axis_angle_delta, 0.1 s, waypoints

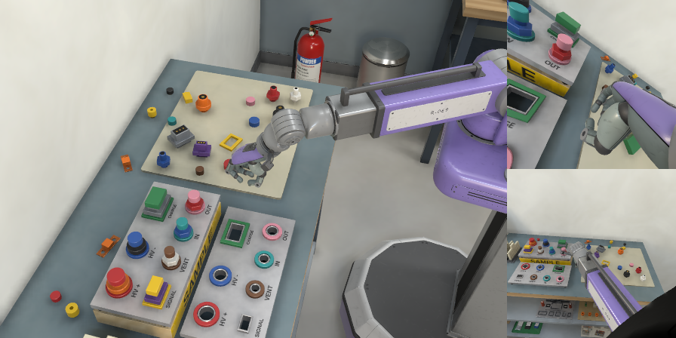R 584 356 69, -9 6 -99, 99 -5 -9, 0, tips 18 34 104, 19 62 105, 6 36 87, -9 31 79, -18 32 70. Base. Camera 230 1204 1086, 25 -64 -72, -93 -38 1

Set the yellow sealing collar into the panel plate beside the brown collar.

position: 5.0 -8.6 -0.9; rotation: -0.41 -0.14 -0.90 4.6; gripper: 0.0; thumb: 0.0 0.0 0.0; index: 0.0 -0.1 0.0; middle: 0.0 0.0 0.0; ring: 0.0 0.0 -0.1; little: 0.0 0.0 0.0
base: 0.0 0.0 0.0
